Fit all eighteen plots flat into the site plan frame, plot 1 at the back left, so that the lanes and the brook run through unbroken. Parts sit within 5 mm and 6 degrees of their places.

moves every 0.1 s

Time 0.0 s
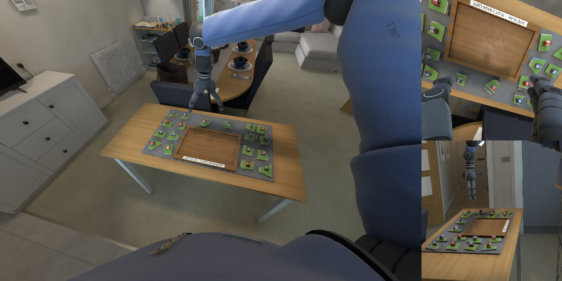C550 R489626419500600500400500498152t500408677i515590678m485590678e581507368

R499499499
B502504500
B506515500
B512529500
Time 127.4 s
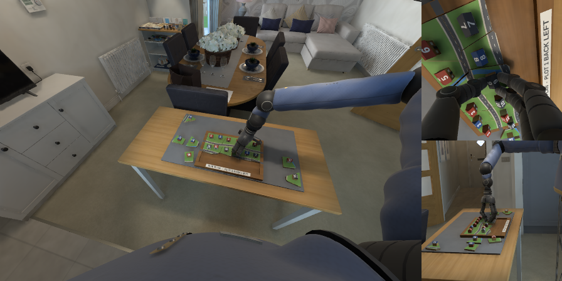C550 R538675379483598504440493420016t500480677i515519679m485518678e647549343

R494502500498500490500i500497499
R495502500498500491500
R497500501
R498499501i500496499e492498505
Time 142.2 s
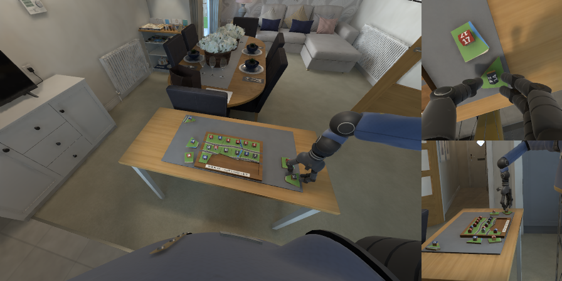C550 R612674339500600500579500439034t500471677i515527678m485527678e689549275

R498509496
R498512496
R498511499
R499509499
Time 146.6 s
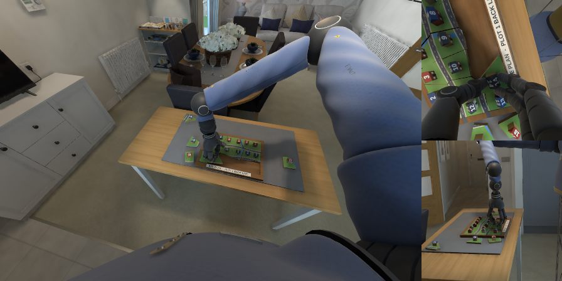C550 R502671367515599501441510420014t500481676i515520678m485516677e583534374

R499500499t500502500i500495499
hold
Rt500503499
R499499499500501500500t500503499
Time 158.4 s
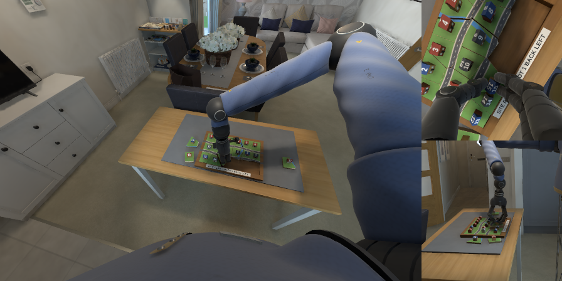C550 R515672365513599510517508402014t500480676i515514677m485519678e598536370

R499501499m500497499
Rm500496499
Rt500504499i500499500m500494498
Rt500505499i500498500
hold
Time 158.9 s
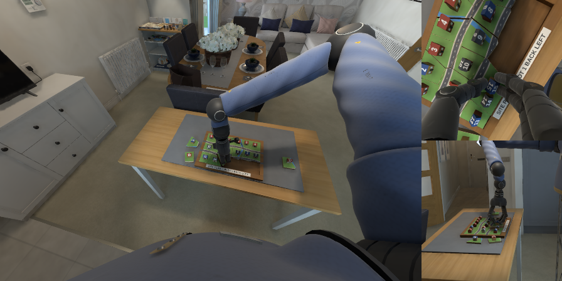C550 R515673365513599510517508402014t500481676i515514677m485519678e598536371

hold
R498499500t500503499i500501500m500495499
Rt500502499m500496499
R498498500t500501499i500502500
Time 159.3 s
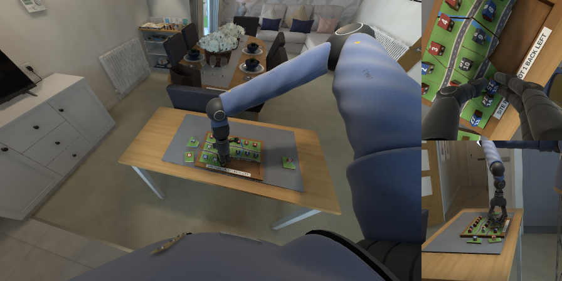C550 R515673365513599510517508402014t500481676i515514677m485520678e597537371

Rt500501500m500497499
Rt500501500
Rt500503499m500495498
R499500498i500499500
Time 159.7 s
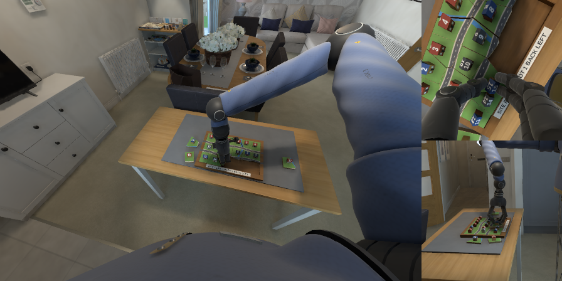C550 R515673365513599510517508402015t500480677i515516677m485519678e597536371

R500501498499500499500m500496499
R500504498
R499505499
R498505498
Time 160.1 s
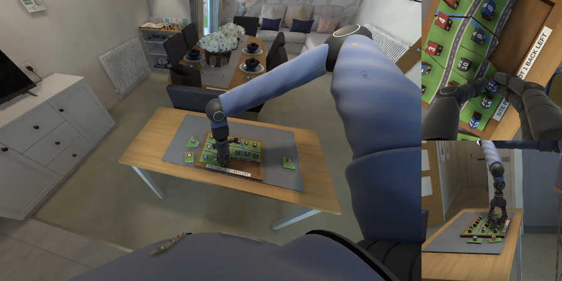C550 R515674365514599509517507402015t500480676i515515677m485519678e597538371

R498502498
R498501497t500502499
R498500497498500502500i500501501
R500501499495500505500
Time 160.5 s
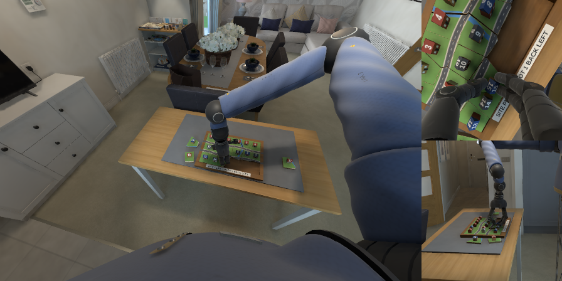C550 R515676364513599508517506402015t500480676i515515677m485519678e597539371

R502502501494500507500
R503503502493500507500i500499500
R501502502494500506500
R500501502m500497499
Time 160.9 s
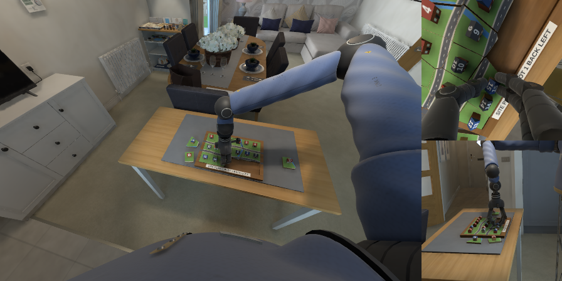C550 R515677365503600499517498401015t500480676i515515678m485519678e608542367

R499500501499500501500t500502500
R498501500i500501500
R499502499
hold
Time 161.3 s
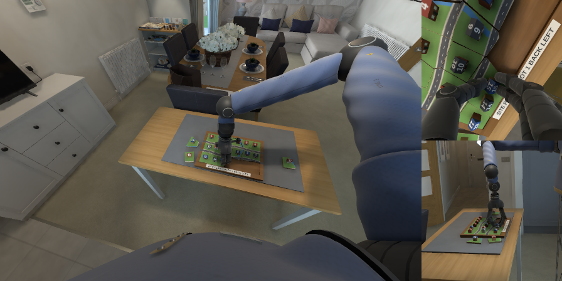C550 R516678366503600498517498401015t500480677i515516678m485519678e609543367

Rt500501500m500498500
Ri500501500
hold
Rm500499500
R499498499t500501500
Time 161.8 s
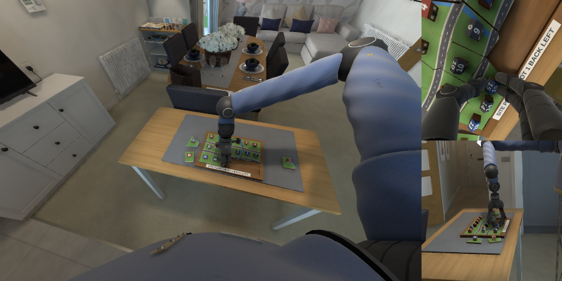C550 R516678366503600498517498401016t500479677i515517678m485519679e609544367

Rt500499500m500501500
R499497499t500497500i500502500m500502500
Rt500496500i500504500m500504500
Rt500495500i500506500m500505500
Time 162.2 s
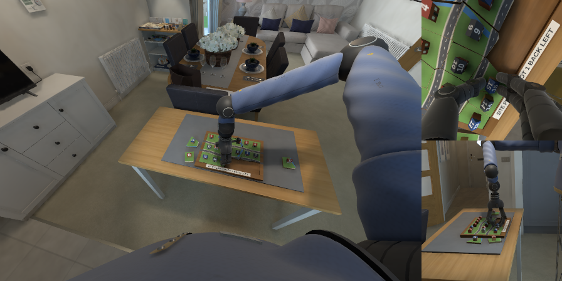C550 R516678366502600498517498401022t500476677i515519678m485522679e610543366

R499497499t500494499i500509500m500507499
R499493500m500505499e501494499
R497488500500502500500
R493482500500508500500t500499500m500501500
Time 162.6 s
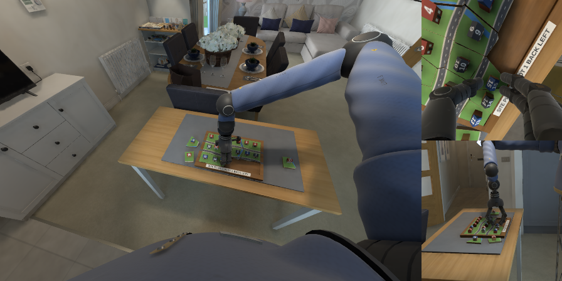C550 R515674366502600498514498401034t500471676i515527678m485528678e609540366

R488479500500516500500
R482484501500525500500
R477490502500532500500e488502505
R476495503500536500500
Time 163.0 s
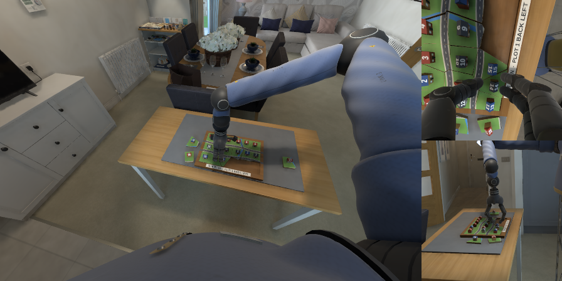C550 R509668367501600497482498402034t500471676i515527678m485528678e606539368

R475497503500536500500
R475499502501536500500
R475499502501536499500e484511507
R475499503501537500500e482510506
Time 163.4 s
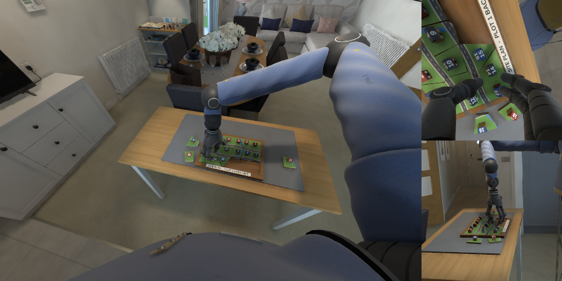C550 R497667368500600498430498429034t500471676i515527678m485528678e598542371

R474499503500537500500e482506506
R475499502500536500500e477493506
R475499502501536500500e476492506
R475498502501536500500e480502505
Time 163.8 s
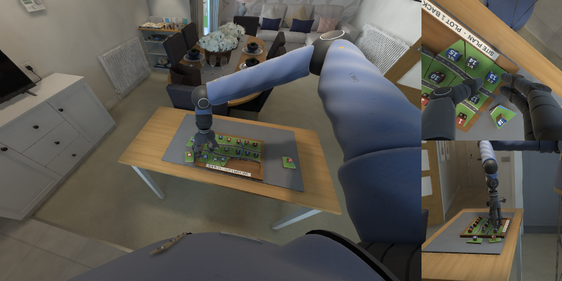C550 R488668369499600498405499468034t500471676i515527678m485528678e589541373

R476499502501536500500e482511504
R475500502501536500500e482513505
R475498503500537500500e476499504
R474497503500537500500e472491504
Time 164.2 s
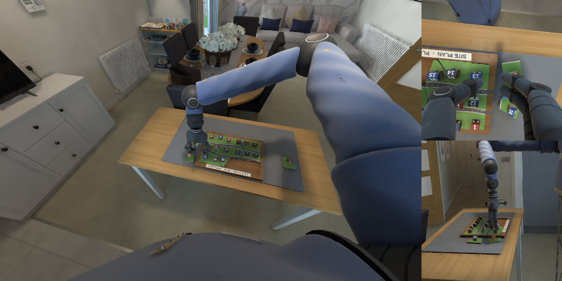C550 R477668371499600499404499528034t500471676i515527678m485528678e579543375

R475501501501536499500e475501504
R475498503501536500500e480508503
R476500502500535500500
R479500502500531500500
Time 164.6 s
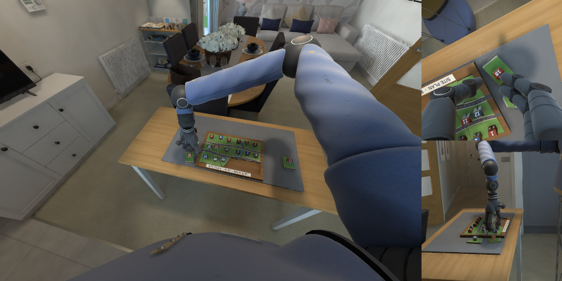C550 R468668372499600500426500567034t500471676i515527678m485528678e570545377

R482502501501526499500
R487505501501519499500
R491507499500512500500
R495507499500506501500
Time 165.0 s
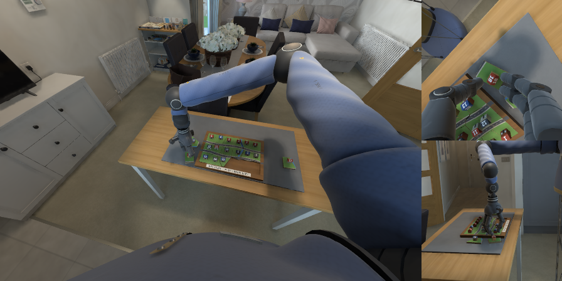C550 R462671373500600500450500587034t500471676i515527678m485528678e565550378

R498505500
hold
R499500499
R499500498
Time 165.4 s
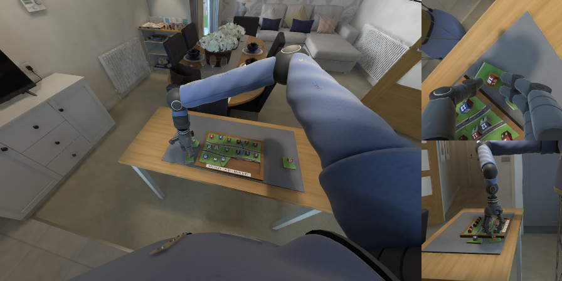C550 R462672373499600500450500587034t500471676i515527678m485528678e564552378

hold
hold
hold
R499504499
R499509500e496504501
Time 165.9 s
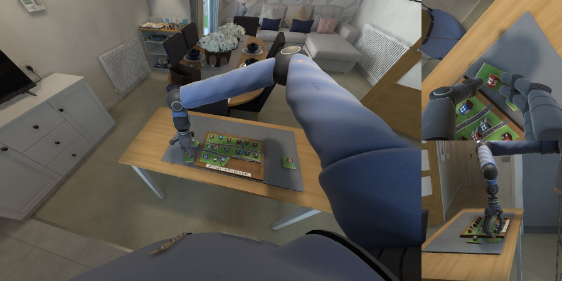C550 R462674373499600500450500587034t500471676i515527678m485528678e564552378

R498512500
R498512499
R499510499
R500505499
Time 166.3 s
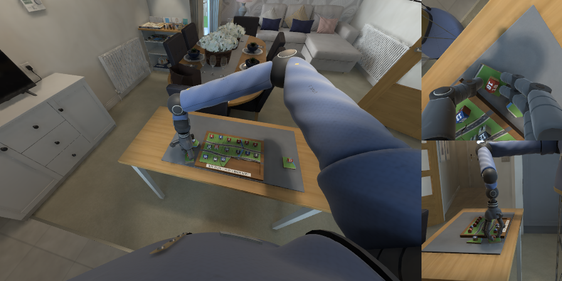C550 R462678373500600500450500587034t500471676i515527678m485528678e563555378

R500501500
hold
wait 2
R499499499t500505500i500495500m500495500
R499500499
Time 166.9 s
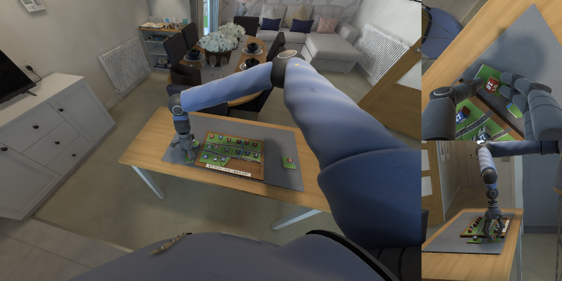C550 R462679373499600500450500587032t500472676i515526678m485527678e563555378

Rt500505500i500495500m500495500
Rt500505500i500495500m500495500
Rt500505500i500495500m500495500
Rt500503499i500497499m500497499
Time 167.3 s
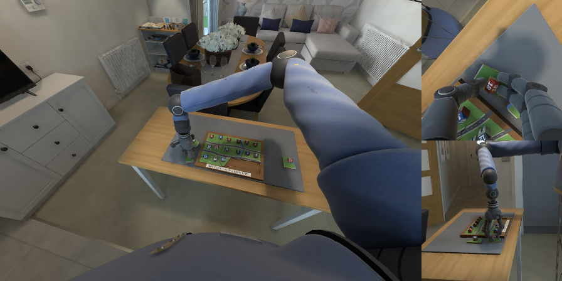C550 R462679373499600500450500587019t500478677i515520678m485521678e563555378

Rt500510496i500492497m500492497
R499498499t500516494i500489496m500487496
R499494499t500514495m500488496
R499488499m500486495
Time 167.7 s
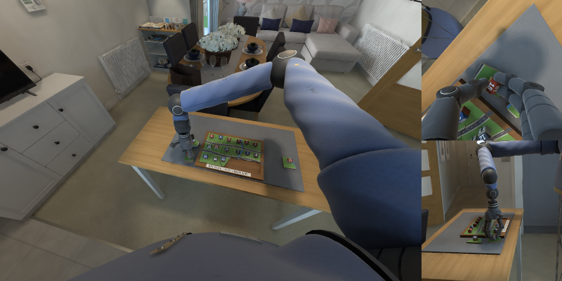C550 R462678373499600500450500587011t500483675i515513676m485520678e564555378

R499481499t500508497i500497499m500489496
R499476499t500504499i500501501m500492498
R500476499t500503499i500502501m500493498e498473500
R501478498500499499500t500502499m500492498e495464499
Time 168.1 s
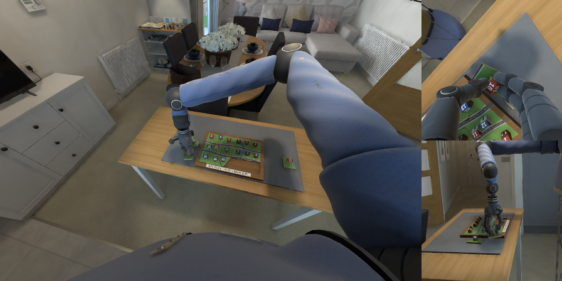C550 R462671373499600500450499587011t500483675i515513676m485520678e564548378

R506484498500494499500m500494498e503472499
R515494495499487500500t500502500i500502501m500493498e514489498
R527495495499478500500m500494498e524489497
R536499491498471500500i500501500e532490496
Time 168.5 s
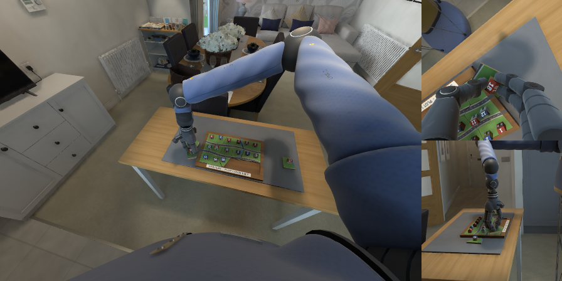C550 R469667372500600500435500576014t500481676i515515677m485520678e569539377

R541499489497467500500e534490494
R542497490497465499500e535487494
R542500489498464499500e531489493
R542498491498465499500m500495499e530487492
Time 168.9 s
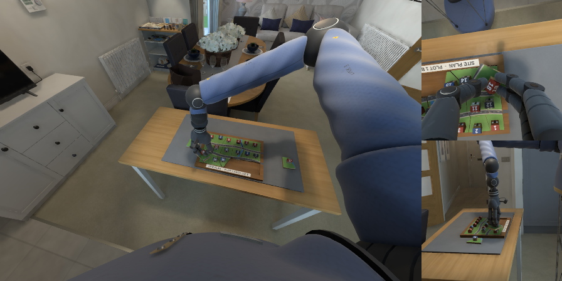C550 R486667368501600497407502535014t500481676i515515677m485519678e582534374

R542500490498465498500e528487491
R542499489498465498500e531496491
R542498489499464498500t500503499e533499490
R543498490499464498500t500502499e532495489
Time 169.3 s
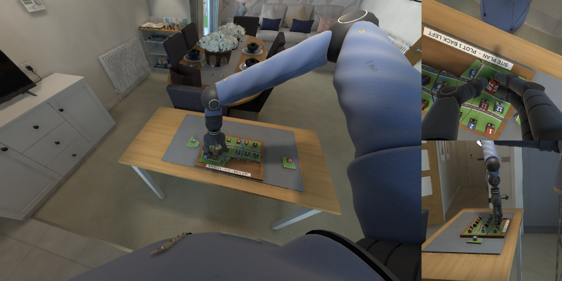C550 R502666365504600496400504491014t500481676i515515677m485520678e596530370

R543500489499465497500i500500501m500496499e528491489
R542498490499465497500e528489488
R541498489500464497500e527490488
R542499489500464497500e531491486
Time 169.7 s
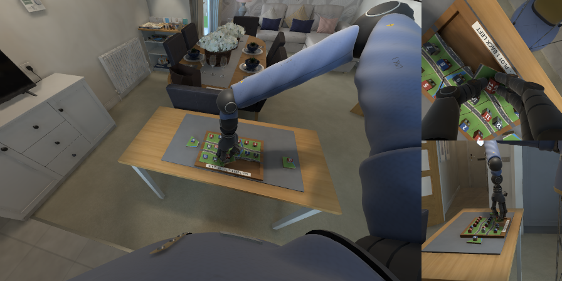C550 R523666360509600500422507437015t500480676i515515678m485520678e608525365

R542499489500465497500t500502500i500501500e533493484
R542499489501465498500t500501500m500497499e537495480
R543498489501465498500e540495477
R543498489501465498500i500501500e545497473
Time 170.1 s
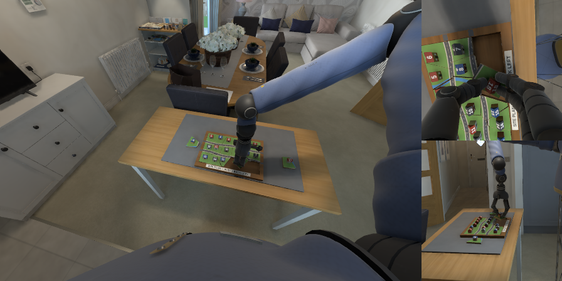C550 R541666356510599506463510407016t500480677i515516678m485520678e623522357

R540499489501467498500e545501471
R536499490501469498500m500498499
R528499492501475498500e543513471
R520499494501482499500e539522473
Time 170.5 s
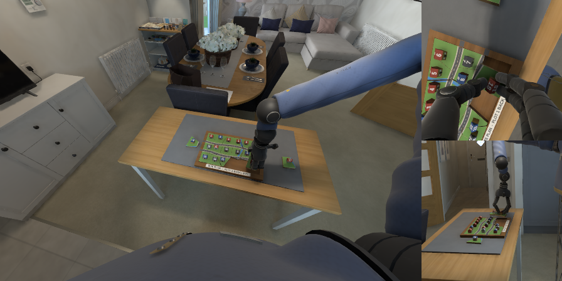C550 R557666353508599512507511401016t500480677i515517678m485520678e640524345

R512502497501490499500m500497499e529524481
R506505498501495499500e518521489
R500508499t500502499
R499510498
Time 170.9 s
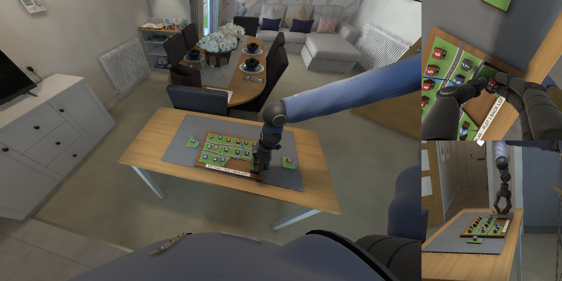C550 R560669352508599514517512402016t500480677i515517678m485520678e647532341

R499509499m500496499
R499507499t500503499i500499500
Rm500495499
hold
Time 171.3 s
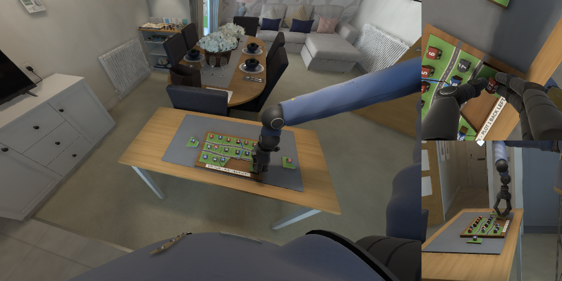C550 R560672352508599514517512402015t500480677i515516678m485520678e647535342

hold
R499499498m500497499
R499501498499500499500t500502500
R499504498i500501500
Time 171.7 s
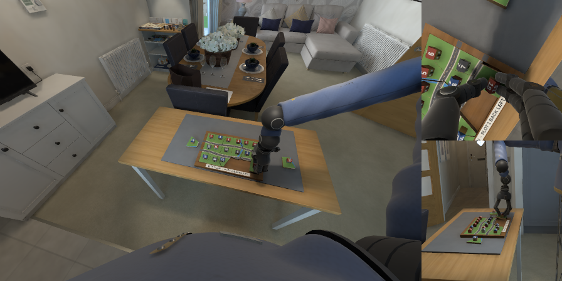C550 R560673352508599513517512402015t500480677i515516678m485520678e647535342

R499506499t500501500
R500505498m500498499
R500502497
R500500497
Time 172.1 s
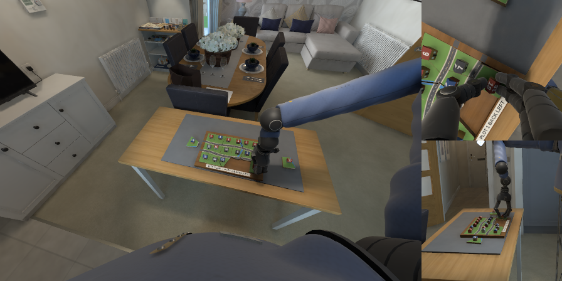C550 R561675352509599513517511402016t500480677i515517678m485520678e646537342

R501500497498500501500
R501501499495500502500e517511486
R501502502492500504500e522519481
R501503502491501504500
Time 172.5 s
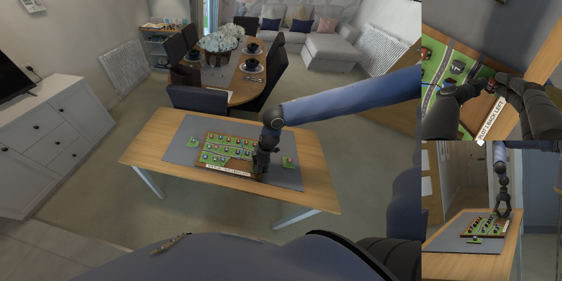C550 R561676352506600506517505402016t500479677i515517678m485519678e651540339

R501503502492500503500
R499503501495500502500
R499503501m500499500
Rt500502499
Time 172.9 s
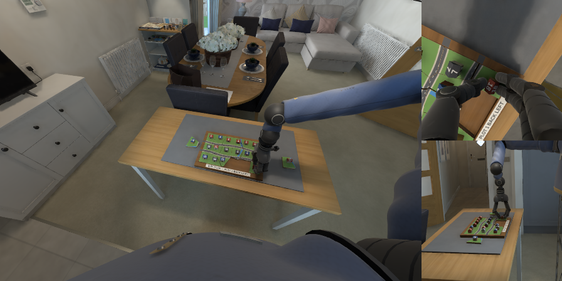C550 R561678352503600498516498401016t500479677i515517678m485519678e653542337

R499499499
hold
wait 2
R499498499t500501500m500499500
R499497499t500499500i500501500m500501500
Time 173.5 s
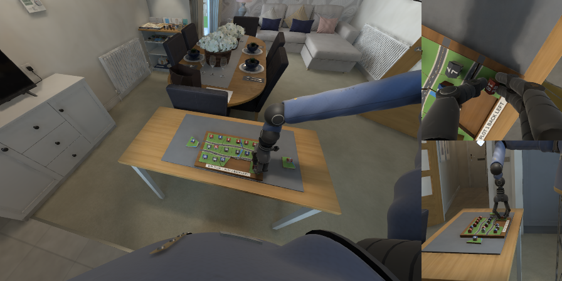C550 R561678352502600498516498401016t500480677i515517678m485520678e653542337

Rt500497500i500503500m500502500
R499497499t500496500i500504500m500504500
R499496499t500495500i500505500m500505500
R500492500500503500500t500494500i500508500m500506500
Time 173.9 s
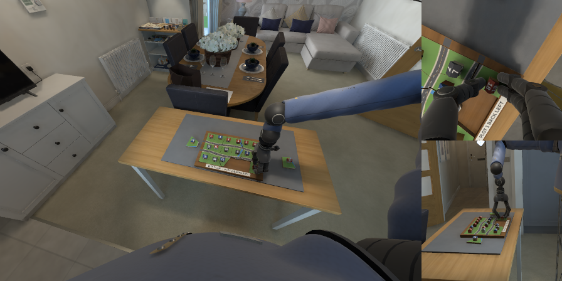C550 R561677352502600498516498401026t500475677i515521678m485524678e653542337

R502488500500507500500
R507483501500516500500
R512480501500526500500
R516483502500533499500
